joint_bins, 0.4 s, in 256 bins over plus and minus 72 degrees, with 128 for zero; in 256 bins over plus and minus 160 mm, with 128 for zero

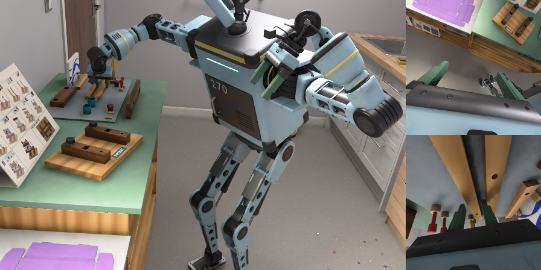R joints 91 95 -91 92 -115 86 -48, 267 -720 38, -33 -42 -84, 78 -62 1, 36. L joints 108 83 -25 135 119 -102 30, 309 321 385, 43 -26 -86, -51 -86 0, 110. Torso joints 425. Base. Camera 1147 1027 765, -60 -66 -45, -77 64 8

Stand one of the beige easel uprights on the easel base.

127 127 127 127 128 126 129 83 128 128 128 128 128 128 128 255 128 128 128 128
